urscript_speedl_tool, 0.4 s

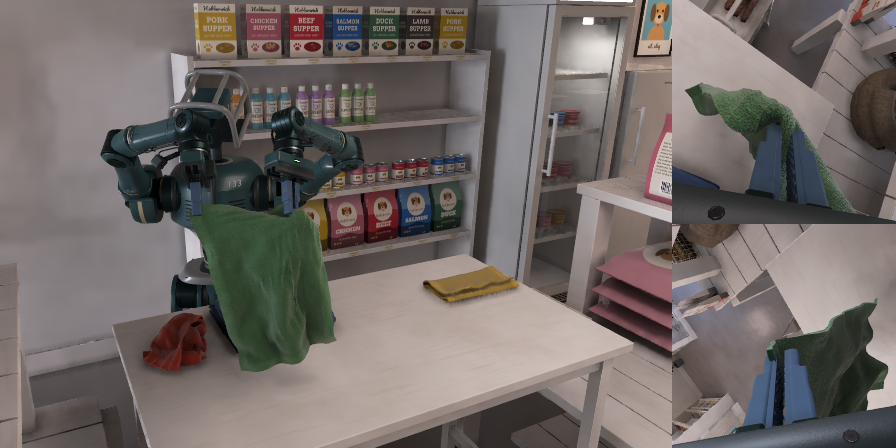R -296 399 1234, 12 81 -58, -7 59 81, 4. L -95 398 1253, 6 83 -56, -69 -37 -62, 6. Base. Camera 1723, 0 33 95, 100 -1 0

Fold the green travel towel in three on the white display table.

speedl(in_tool([0.000, 0.000, 0.000, 0.00, 0.00, 0.00]), a=5) # right
rq_move(241) # right
speedl(in_tool([0.000, 0.000, 0.000, 0.00, 0.00, 0.00]), a=5) # left
rq_move(239) # left
set_base([0.000, 0.000, 0.000])
